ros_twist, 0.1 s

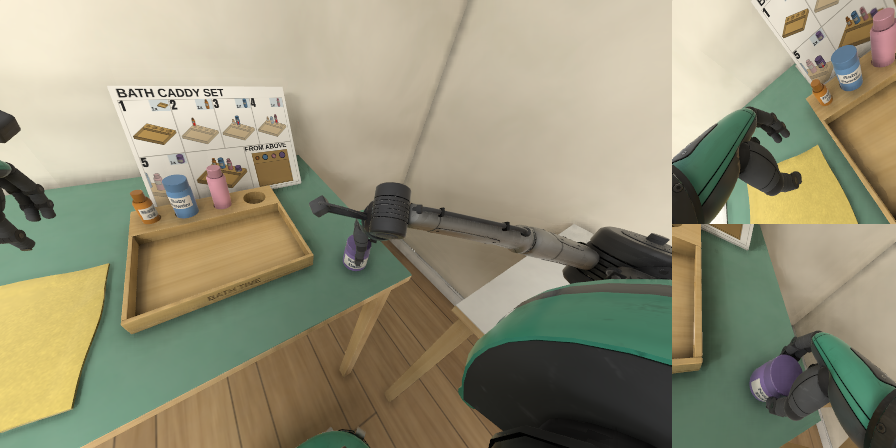R 426 -304 49, 1 -1 -100, 79 -61 1, 51, tips 15 12 124, 24 78 125, 6 77 125, -10 40 59, -21 40 53. L 592 194 159, 1 0 -100, -100 0 -1, 52, tips 15 -13 125, 24 -80 126, 7 -80 126, -10 -40 66, -21 -40 59. Base. Head -31 31. Camera 171 -46 425, 61 -44 -66, -50 -86 11

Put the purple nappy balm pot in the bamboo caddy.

right_twist: {linear: {x: 0.005, y: 0.009, z: 0.071}, angular: {x: 0.00, y: 0.00, z: 0.00}}
right_gripper: {position: 0.036}
right_thumb: {thumb_x: 0.000, thumb_y: 0.000, thumb_z: 0.000}
right_index: {index_x: 0.000, index_y: 0.000, index_z: 0.000}
right_middle: {middle_x: 0.000, middle_y: 0.000, middle_z: 0.000}
right_ring: {ring_x: 0.000, ring_y: 0.000, ring_z: 0.000}
right_little: {little_x: 0.000, little_y: 0.000, little_z: 0.000}
left_twist: {linear: {x: 0.000, y: 0.000, z: 0.000}, angular: {x: 0.00, y: 0.00, z: 0.00}}
left_gripper: {position: 0.052}
left_thumb: {thumb_x: 0.000, thumb_y: 0.000, thumb_z: 0.000}
left_index: {index_x: 0.000, index_y: 0.000, index_z: 0.000}
left_middle: {middle_x: 0.000, middle_y: 0.000, middle_z: 0.000}
left_ring: {ring_x: 0.000, ring_y: 0.000, ring_z: 0.000}
left_little: {little_x: 0.000, little_y: 0.000, little_z: 0.000}
cmd_vel: {linear: {x: 0.000, y: 0.000}, angular: {z: 0.00}}
head: {pan: 0.00, tilt: 0.00}
